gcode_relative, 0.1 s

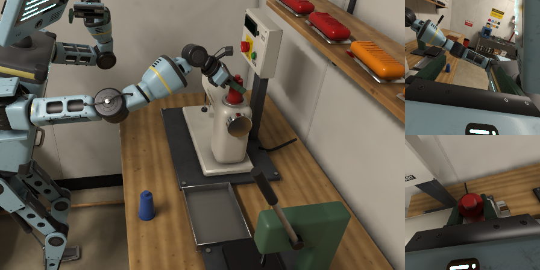R 804 -262 340, 81 -3 -58, -3 -100 1, 36. L 299 67 469, -4 -100 -7, -100 4 4, 110. Camera 383 -1362 953, 21 79 -58, 97 -22 6

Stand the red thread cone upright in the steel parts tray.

T1 G91 G1 X-0.1 Y0.1 Z1.7 A0.0 B0.0 C0.0 S25.9
